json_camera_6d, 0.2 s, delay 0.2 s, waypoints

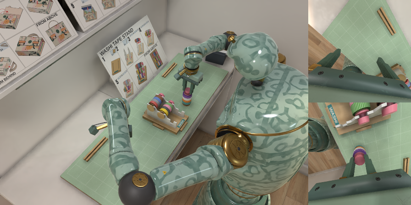R 165 -62 1341, -1 68 73, -81 -44 40, 28. L -123 167 1035, 0 69 73, -4 -72 69, 110. Base. Camera 1048, 0 -68 -73
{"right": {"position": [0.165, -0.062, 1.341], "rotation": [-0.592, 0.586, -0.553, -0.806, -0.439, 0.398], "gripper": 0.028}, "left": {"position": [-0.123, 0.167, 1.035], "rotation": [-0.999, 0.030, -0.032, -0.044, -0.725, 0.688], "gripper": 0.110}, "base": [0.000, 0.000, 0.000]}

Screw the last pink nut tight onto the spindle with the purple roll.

{"right": {"position": [0.165, -0.060, 1.343], "rotation": [-0.593, 0.588, -0.550, -0.805, -0.436, 0.402], "gripper": 0.044}, "left": {"position": [-0.123, 0.168, 1.036], "rotation": [-0.999, 0.026, -0.027, -0.037, -0.725, 0.688], "gripper": 0.110}, "base": [0.000, 0.001, 0.000]}
